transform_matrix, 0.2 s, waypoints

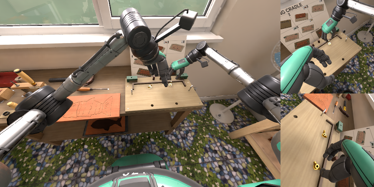R 595 -293 76, 0 0 -100, 14 99 0, 28, tips 15 25 124, 24 68 125, 7 68 125, -10 40 66, -22 39 60. L 396 -140 255, -33 -37 -87, -92 32 21, 28, tips 15 -25 125, 24 -68 125, 6 -68 125, -10 -40 66, -21 -39 60. Base. Head -6 44. Camera 141 -9 511, 61 -8 -79, -10 -99 1
right matrix: -0.990 0.138 0.003 0.595 0.138 0.990 -0.003 -0.293 -0.004 -0.003 -1.000 0.076; gripper: 0.028; thumb: 0.015 0.025 0.124; index: 0.024 0.068 0.125; middle: 0.007 0.068 0.125; ring: -0.010 0.040 0.066; little: -0.022 0.039 0.060
left matrix: -0.199 -0.924 -0.325 0.396 -0.874 0.318 -0.369 -0.140 0.444 0.211 -0.871 0.255; gripper: 0.028; thumb: 0.015 -0.025 0.125; index: 0.024 -0.068 0.125; middle: 0.006 -0.068 0.125; ring: -0.010 -0.040 0.066; little: -0.021 -0.039 0.060
base: 0.000 0.000 0.000
head: -0.106 0.767

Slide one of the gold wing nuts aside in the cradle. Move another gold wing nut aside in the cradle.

right matrix: -0.990 0.138 0.004 0.595 0.138 0.990 -0.003 -0.293 -0.004 -0.003 -1.000 0.077; ring: -0.010 0.040 0.067; little: -0.021 0.039 0.060
left matrix: -0.172 -0.947 -0.270 0.390 -0.932 0.246 -0.268 -0.153 0.320 0.206 -0.925 0.245
